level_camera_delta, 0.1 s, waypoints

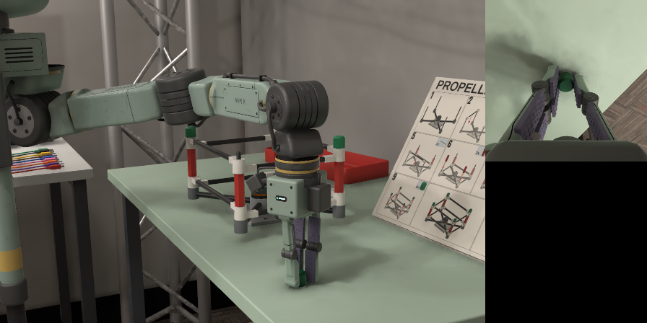R 72 368 945, 0 100 0, -61 0 -80, 20. Base. Camera 389, -1 21 98, 100 3 0

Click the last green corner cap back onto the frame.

R493444517500502500480 B500500500
